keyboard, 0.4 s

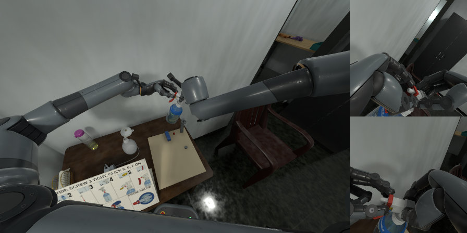R 35 375 449, -40 86 30, 62 1 79, 11, tips 14 34 123, 25 60 125, 6 64 125, -13 53 120. L -8 359 469, 87 32 -38, -40 0 -92, 16, tips 16 -29 123, 25 -62 124, 6 -62 124, -13 -42 57. Base. Head 6 49. Camera 803, 0 75 66, 100 0 0

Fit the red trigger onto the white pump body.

R> x11 L> z13 thumb 0 7 0 index 1 -7 0 middle 0 -7 0 ring 0 1 5
